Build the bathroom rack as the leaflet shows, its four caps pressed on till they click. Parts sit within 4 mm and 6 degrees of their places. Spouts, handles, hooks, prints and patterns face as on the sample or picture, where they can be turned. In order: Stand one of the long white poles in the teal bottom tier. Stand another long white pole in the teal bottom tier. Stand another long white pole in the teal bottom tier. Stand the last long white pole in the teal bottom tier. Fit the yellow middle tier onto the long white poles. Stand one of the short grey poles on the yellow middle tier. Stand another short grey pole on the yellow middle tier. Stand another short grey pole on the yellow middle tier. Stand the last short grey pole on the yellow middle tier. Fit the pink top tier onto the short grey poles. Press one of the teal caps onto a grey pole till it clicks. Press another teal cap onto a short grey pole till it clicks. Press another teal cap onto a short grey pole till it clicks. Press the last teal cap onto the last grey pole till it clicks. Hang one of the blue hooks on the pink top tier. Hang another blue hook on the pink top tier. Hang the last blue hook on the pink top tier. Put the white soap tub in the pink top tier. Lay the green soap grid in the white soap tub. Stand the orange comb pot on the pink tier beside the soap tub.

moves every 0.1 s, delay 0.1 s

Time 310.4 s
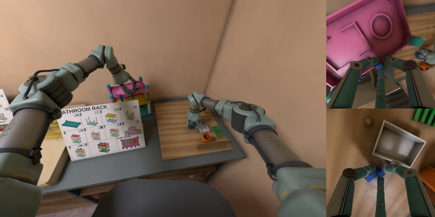C544 R554661373512599497498497400028t500478647i519511646m481511646e575576315 L451602396528595515584469545017t500523649i512494647m488494647e414550319 E502543

hold
L501499497
hold
hold
hold
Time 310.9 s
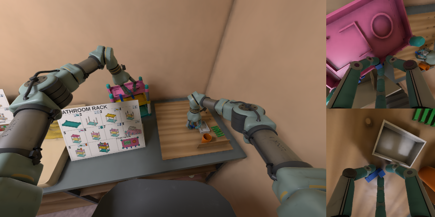C544 R554661373512599497498497400028t500478647i519511646m481511646e575576315 L451603396528595515584468545017t500523649i512495646m488494647e413551319 E502543

L500500498
L499500497
Lt500507501
hold
Lt500507501
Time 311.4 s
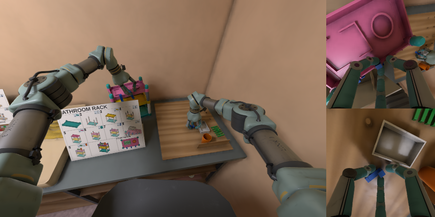C544 R554661373512599497498497400028t500478647i519511646m481511646e575576315 L451603396528595515583468545018t500524649i512495646m488494647e413551319 E502543

Lt500507501
Lt500506501
Lt500504501i497500499m504500499
Lt500498500i499500500m501500500
